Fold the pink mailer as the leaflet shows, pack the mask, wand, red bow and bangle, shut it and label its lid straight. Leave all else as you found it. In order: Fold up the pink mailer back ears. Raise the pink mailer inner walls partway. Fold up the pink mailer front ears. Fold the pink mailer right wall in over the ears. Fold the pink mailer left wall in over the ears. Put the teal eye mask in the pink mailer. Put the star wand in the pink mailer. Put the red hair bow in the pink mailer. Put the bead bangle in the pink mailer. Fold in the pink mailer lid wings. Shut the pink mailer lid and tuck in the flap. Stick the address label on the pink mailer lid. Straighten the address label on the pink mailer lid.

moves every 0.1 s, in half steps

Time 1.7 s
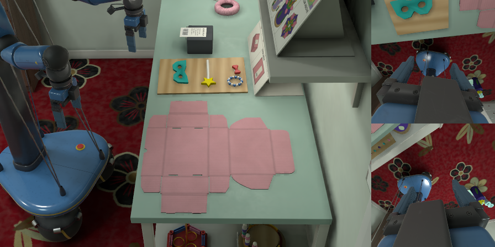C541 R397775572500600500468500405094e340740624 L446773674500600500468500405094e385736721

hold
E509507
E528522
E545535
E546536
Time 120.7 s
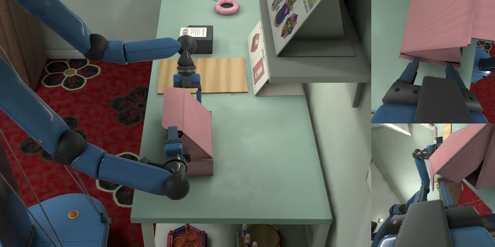C541 R483771543494511599511599490036e411750509 L493802607499584445400500501070e414751636

R532520486474478446500
R536524484470474438500
R542526482468472434500
R546526482466472430500
R548526482464470428500
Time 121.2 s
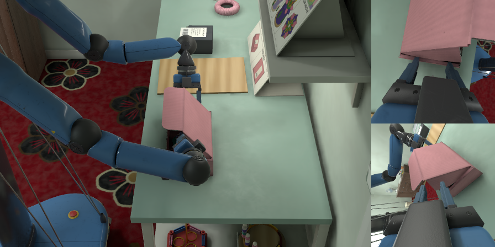C541 R493777538488546588570567475036e424738508 L493802607499584445400500501070e414751636

R552526484464470430500
R562526498462468436500
R570524512462466444500
R568522522464468454500
R566520528466472464500
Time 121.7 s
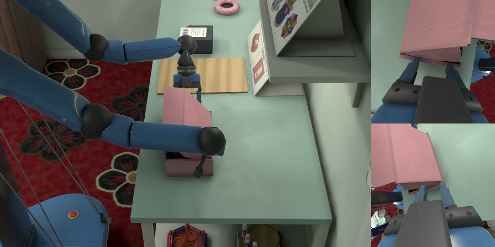C541 R509783540497577564598514488036e432730514 L493802607499584445400500501070e414751636

R556518542472478472500
R544516556478482480500
R526514574488490488500
R512512588496498496500
R492522578
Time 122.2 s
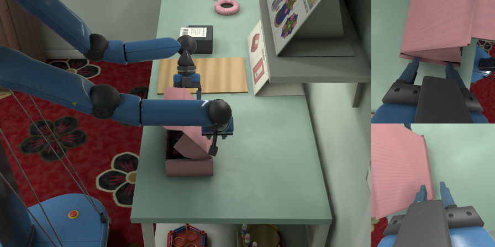C541 R516786558501585553600500499036e437723526 L493802607499584445400500501070e414751636

R478530556
R470536530
R474534510
R484526502
hold
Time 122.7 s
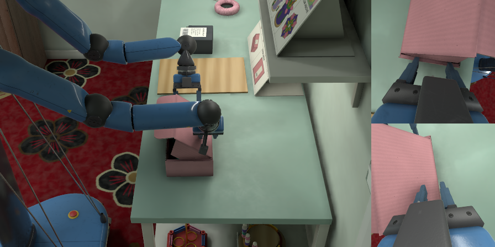C541 R509792564501585553600500498035e430734530 L493802607499584445400500501070e414751636

hold
hold
L500514500504500500460
L500502502504502500460
L492492512504502500460
L482486522504498500500
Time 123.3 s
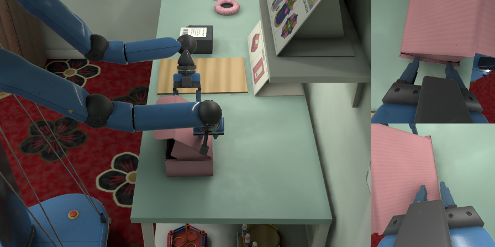C541 R510792564500585553600500499036e430734530 L493802607499584446400500502069e413752636

L472486518502484504460
L466490508504468508460
L458494506508454512467
L450494506510444516500
L438494508510434518500
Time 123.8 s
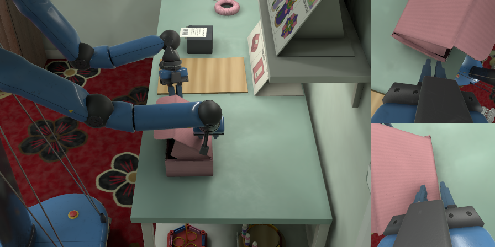C541 R510793564500585553600500499036e430734530 L483799611507588452404494474014e398760636

L430492508510426520500
L426490502512418522500
L432490488514416520500
L450490452514420510500
L472490416516424500500
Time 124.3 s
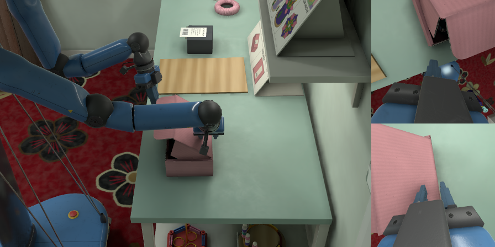C541 R510793564501585553600500499035e430734530 L464795607522595477456489411000e377767632

L484488396516434496500
L490480390512444490500
L490464394508462484500
L488448398502482480500
L494444404500494478500
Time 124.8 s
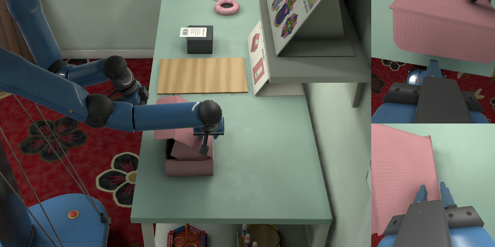C541 R510793564500585553600500499036e430734530 L459787578539592499498500400000e378766621

L504452414500498476500
L520468430498500476500
L528482446498502480500
L520492470498502488500
hold
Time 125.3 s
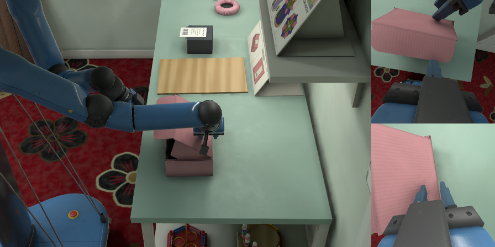C541 R510793564500585553600500499036e430734530 L463779561556583499498500400000e380764613

hold
L500500502500500500500
hold
L506510500500500496500
L512524500500500492500
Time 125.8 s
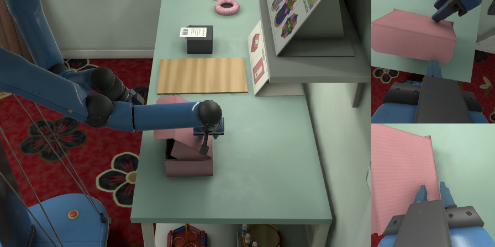C541 R510793564500585553600500499036e430734530 L464780561557582499498500400000e379764614

L514534502500500488500
L514538502500500486500
L516538502500500488500
L520536502500500492500
L524530500500500500500
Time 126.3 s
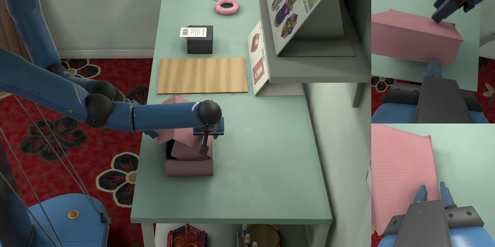C541 R510793564501585553600500498035e430734530 L468789561565576499498500400000e376766617

L524522500500500510500
L524516500500500520500
L522512500500500530500
L520506500500500536500
L520502500500500540500
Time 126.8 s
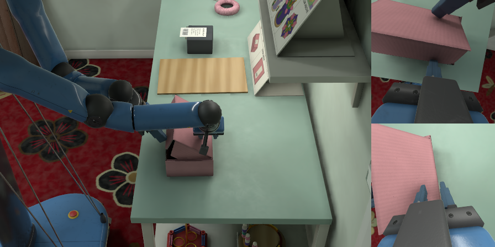C541 R510793564501585553600500498035e430734530 L473794561547588499498500400000e386762612

L516512500500500538500
L506532500500500530500
L500540500500500522500
L502532500500500514500
L504522500500500508500
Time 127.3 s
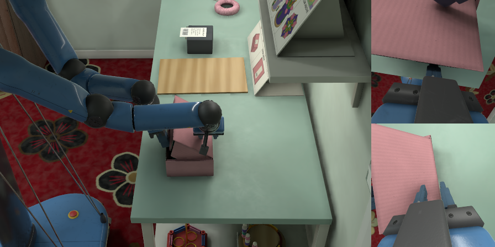C541 R510793564501585553600500498035e430734530 L475801561524597500499500400000e397756607

L504518500
L502518500
hold
hold
R490508500
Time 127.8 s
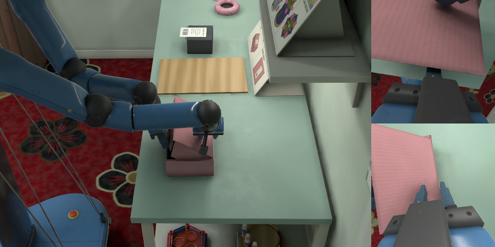C541 R509793564501585553600500498035e430734530 L475802561523597500499500400000e397756607

R482512498 L500516500
R476518498 L496512500
R472528500 L490506500
R472534500498498504500 L478496502
R478534500496500504500 L466486506
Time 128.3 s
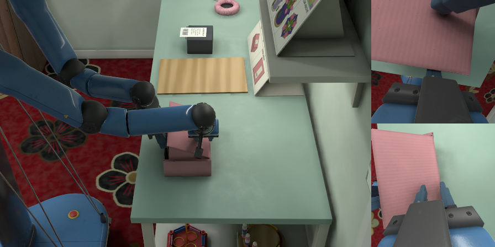C541 R505796564502585552600499498035e425740529 L472801561522597500499500400000e395757608

R486530500494500502500 L468462532500500504500
R490526500 L474444562500500508500
R492524502496500502500 L484444582500500510500
R494522502494500502500 L494450584500500510500
R496520500 L500472554
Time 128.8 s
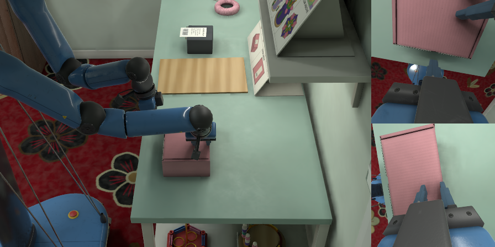C541 R504800564502587549600499498035e424741530 L467789578517599499499500400000e393760615

L502492520
hold
hold
hold
L502500500
L504500500
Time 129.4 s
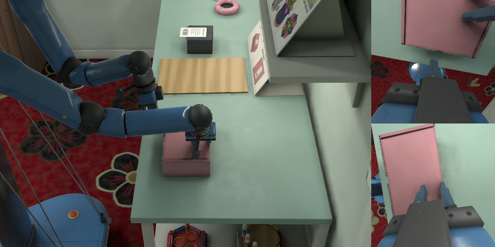C541 R504800564502588548600499498035e424741531 L466787580516599500499500400000e393760616

hold
hold
L504502500
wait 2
R496488502500500504495 L506506528494494496530
R496460500500502504500 L508512558488488492500
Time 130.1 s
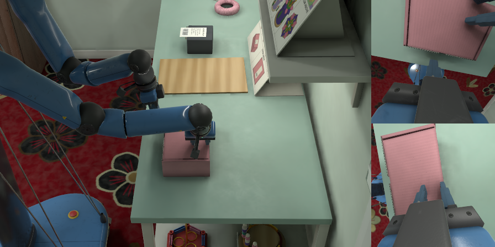C541 R503799564501588548600500498036e423742531 L467788582517599498500498400000e392761617

R498444492498514504500 L506508586484482488500
R494452480494528506500 L504498604480476484500
R494468470492542508500 L504494612478474484500
R494482464492550508500 L506496614478474484500
R494492460490554510500 L508496614480474484500
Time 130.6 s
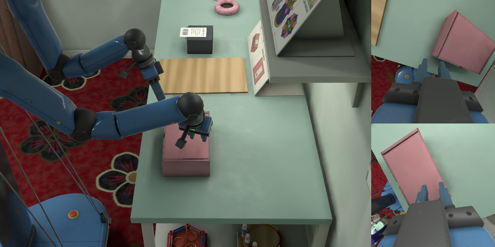C541 R502788557511591540593505463030e418747529 L470788614534593484522475406030e379767631

R494500458490556512500 L510496614480474482500
R494500458490556512500 L510496614478474482500
R492498458490556510500 L508496614478474484500
R490498458488558510500 L508494616480474484500
R490500458488558512500 L508496618480474482500
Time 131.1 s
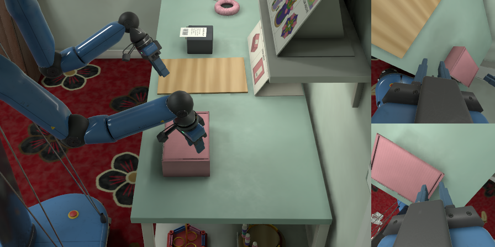C541 R500788546519595524563507423030e412752529 L472787642551583476537454419030e371768637

R490500458490558512500 L508496618478474482500
R490498456490556510500 L508496616478474484500
R490498458488554510500 L508500616480474486500
R490498462490552510500 L508506618480474486500
R490498468492544508500 L506508618480474486500
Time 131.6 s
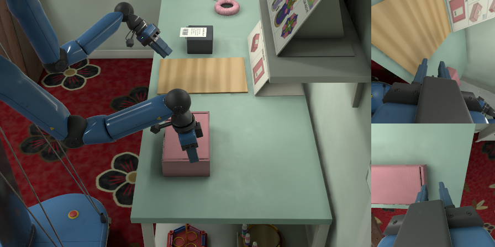C541 R497787534516599504510502401030e411752529 L475787678570567475546431444030e373767644

R492498474492536506500 L504510618480474486500
R496498486496520504500 L504512618480472486500
L504510620480472488500
L504510620480474488500
R500500500 L504512618480474486500
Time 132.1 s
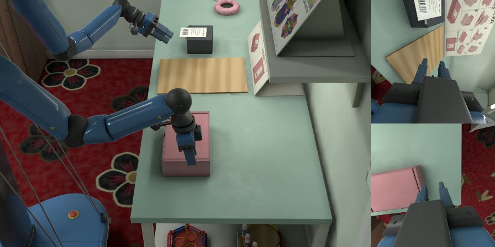C541 R496787531514599500497500400030e411752528 L476790712583552482547416472030e378764658

L504512618480472486500
L504512616480474488500
L504516606482476488500
L506522588486480486500
L510534552492488486500
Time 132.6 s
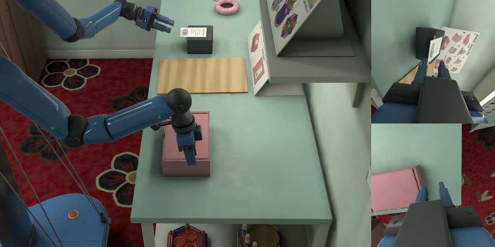C541 R496787531514599500498500400030e411752528 L478795740592538493538408496030e384755676

L514540518496496488500
L510528500
hold
hold
L500500498
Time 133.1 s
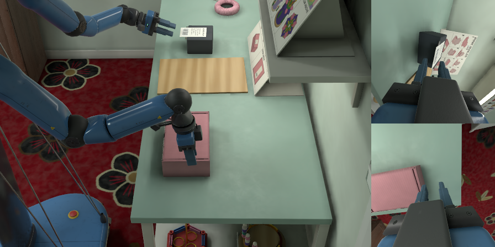C541 R496787531514599500498500400030e411752528 L479800741594534493534406498030e386752680

hold
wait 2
R498498500
R494498498 L498498498
hold
L498500500
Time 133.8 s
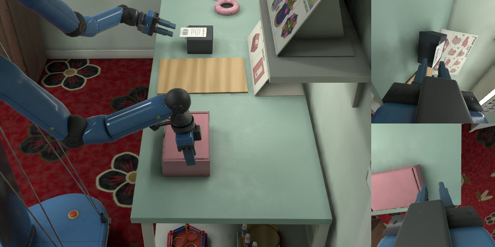C541 R495787531514599500498500400030e411752528 L479800741594535493535406498030e386752680

hold
hold
L516500498
L530500498
L536500496
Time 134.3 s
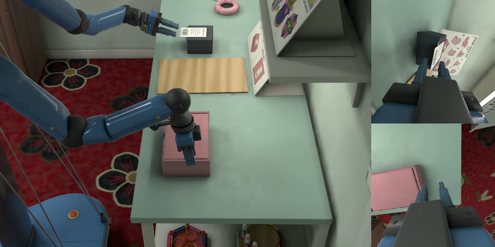C541 R495787531514599500498500400030e411752528 L483800740594535493534406498030e388750681

L534502496500498500500
L530500496
L522500498
L512500498
hold
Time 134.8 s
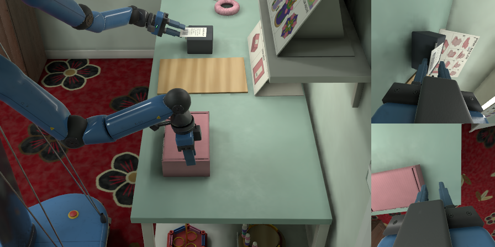C541 R495787531514599500498500400030e411752528 L489800740594535494534406498030e393746684

hold
hold
hold
hold
L500498500500500500470
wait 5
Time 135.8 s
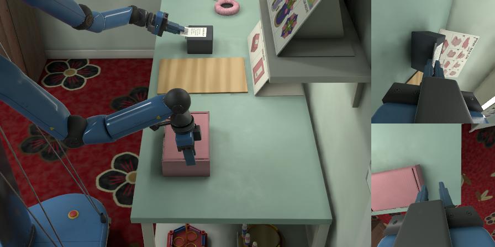C541 R495787531514599500498500400030e411752528 L489800740594535494534406498007e393747683

hold
hold
hold
hold
L496482502500500506500
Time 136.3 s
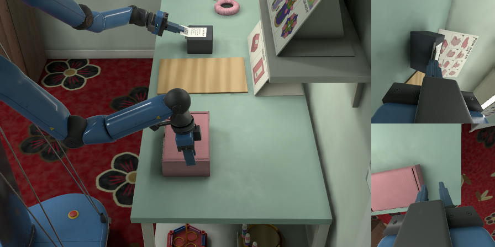C541 R495787531514599500498500400030e411752528 L490800740594534494534406498000e393746684

L494458498500500514500
R498498500 L492440482502500518500
L496434462502500518500
L502450434500498516500
L508470410500498512500
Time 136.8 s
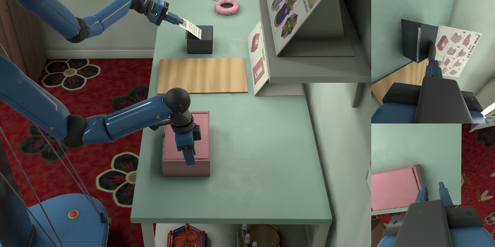C541 R495787531514599500498500400030e411752528 L489786732588548495548412497000e388756672

L512488398500500508500
L512494396500500506500
L512496396500500504500
L510496396500500504500
L510498396500500506500
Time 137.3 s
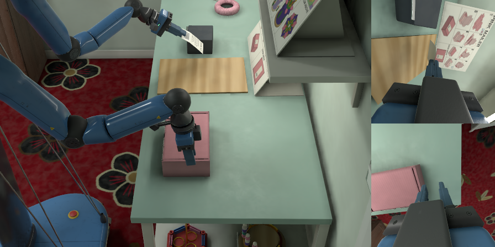C541 R495787531514599500498500400030e411752528 L492784703584554496554416497000e382764654

L512498396500500506500
L512498396500500506500
L510498396500498506500
L510496396500498504500
L510496396500500504500
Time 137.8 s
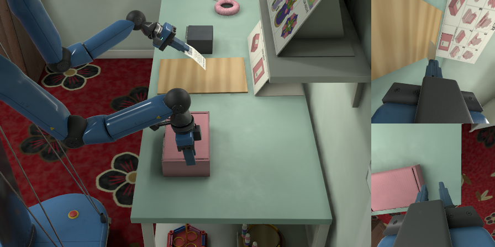C541 R495787531514599500498500400030e411752528 L494783674581559498559419498000e376767642

L508496396498500504500
L504498396
L500498396500500500500
L496500396
L494498396500500498500
